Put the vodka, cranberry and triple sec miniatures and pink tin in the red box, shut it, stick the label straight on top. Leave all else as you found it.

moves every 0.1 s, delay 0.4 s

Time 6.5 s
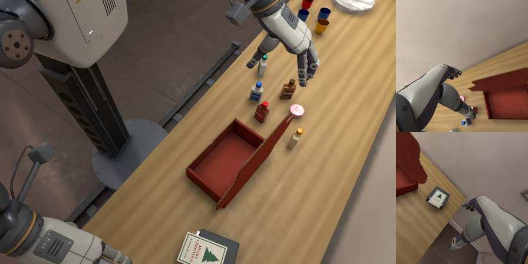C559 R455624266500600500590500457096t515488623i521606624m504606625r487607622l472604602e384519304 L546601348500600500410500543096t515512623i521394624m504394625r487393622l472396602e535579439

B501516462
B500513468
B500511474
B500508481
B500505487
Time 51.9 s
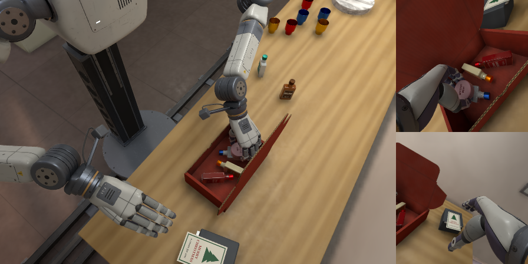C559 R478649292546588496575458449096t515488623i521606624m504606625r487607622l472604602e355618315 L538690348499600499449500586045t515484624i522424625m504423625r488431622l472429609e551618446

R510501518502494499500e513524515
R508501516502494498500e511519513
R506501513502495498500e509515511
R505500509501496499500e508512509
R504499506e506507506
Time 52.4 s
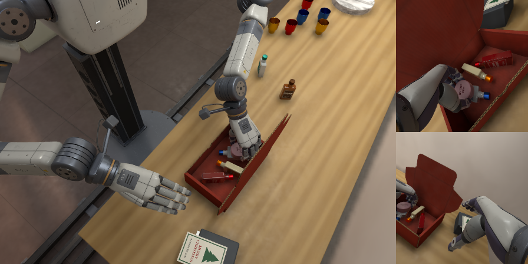C559 R485652305547588507580460456096t515488623i521606624m504606625r487607622l472604602e363637324 L538690348499600499449500586045t515484624i522424625m504423625r488431622l472429609e551618446

R502500503500499500500e503504503
R501500501
hold
hold
R502502501t500502501i500498501m500498500r500498500l500498501 L500503501t502472494i499519496m500511497
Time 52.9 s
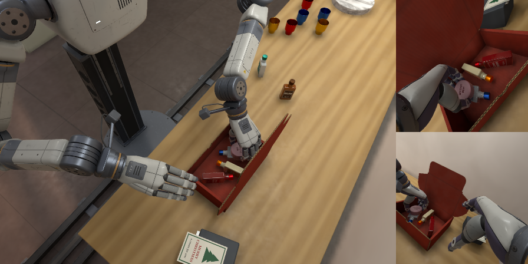C559 R489652311548587512583459462096t515488623i521606624m504606625r487607622l472604602e368645330 L538690348499600499449500586045t515484624i522424625m504423625r488431622l472429609e551618446

R503503502t500512501i500488501m500488500r500488500l500491505 L500504501t501487498i499509499m500505499
R504505502t500511501m500488500r500488500l500492504 L500503501t500501500i500499500m500499500
R505508502t500513500i500488500m500488500r500489500l500493503 Lt500503500i500497500m500497500r500497500l500497500
R507510503t500511500i500489500m500488500r500488500l501489503 L501501501t500504500i500496500m500496500r500495500l500495500
R509510504t500513500i500488500m500488500r500488500l500487502 L501497500500499499500t500509500i500490500m500490500r500483500l500483500
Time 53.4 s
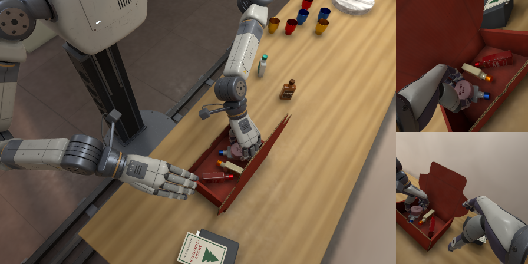C559 R489652312548587512583459462096t515488623i521605624m504606625r487606622l472604603e369646330 L538690348499600499449500586045t515484624i522424625m504423625r488431622l472429609e551618446

R510512506t500514500i500489500m500488500r500488500l500489500 L500488500499499499500t500507500i500493500m500493500r500486500
R510514506t500512500i500489500m500488500r500488500l499493499 L499478500497498499500t500504500m500496500r500490500
R511514506501500499500t500510500i500488500m500488500r500488500l499492499 L500465500494495498500i499500500
R511514506t500499500i500499500m500499500r500494500l500496500 L499455501491492497500t500499500e506489509
R511514506t501510498i500494499m500497499r500495500l500495500 L498448500489491496500e506488508
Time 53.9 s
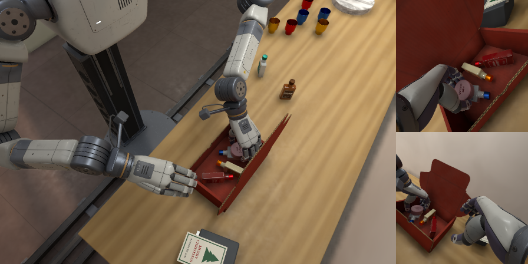C559 R493656313548587513583459462062t515508624i521585626m504586625r488586622l473585610e372648332 L538690348500600500448500586056t515489624i522418626m504418625r488424622l472421610e551618446

R511514506t500503500i500497500m500496500 L496445498488490496500e505490505
R509513505m500495500 L496445497488490496500e503491500
R508512505t500506499i500496499 L496446495489491496500e502491494
R507510504t502523494i500487497m500495498 L496445491492493497500e503485487
R506507503t500505499i500497499m500498499 L496449488e503481482
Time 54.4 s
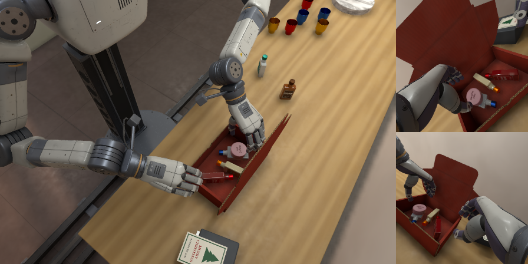C559 R498664317549586514583459462039t515520624i521573625m504575625r488572622l473574609e377653336 L537670348505599487440514579064t515493624i521414626m504414625r487414622l472412609e554614450

R504506502t499493502i500504501m500501500 L497457487499499499500e503481483
R503505501i500508502 L498471490e502486488
L500485494500500500500
hold
hold
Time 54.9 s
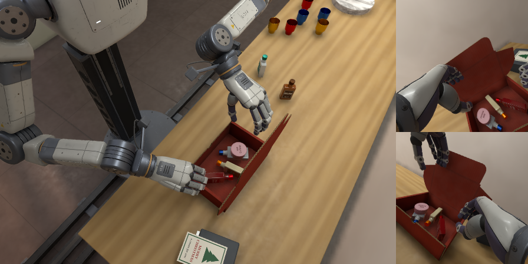C559 R503669319549586513583459462011t516538621i521561624m504567624r488570622l472572609e380655339 L536641344513595472431529566063t515492624i521414626m504414625r487414622l472412609e556606446

hold
hold
hold
R500507500 L500491495t500494500i500504500m500505500r500505500l500505500
R500513500499499500500 L501482488500501500500
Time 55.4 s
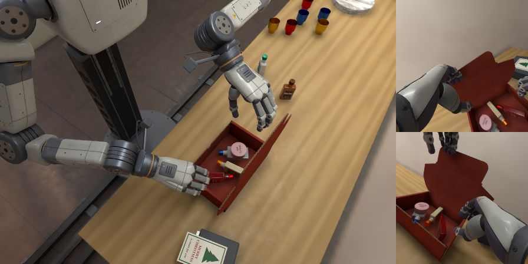C559 R504670319549586513583459462030t515525625i521569625m504569625r488570622l472572609e381656339 L535633341513595472431530566063t515492624i521414626m504414625r487414622l472412609e556603442

R500516500 L507476477t500494500i500504500m500505500r500505500l500504500
R499516500 L514475468t500495500i500505500m500505500r500505500l500504500
R500515500 L520485468i500505500m500505500r500505500l500505500e496488480
R500512500 L523497474499500500500t500496500i500505500m500505500r500505500e497494488
R500510500500500501500 L516513486t500496500i500505500m500505500r500506500l500504500e498504496
L507524495t500496500i500505500m500505500r500506500l500505500
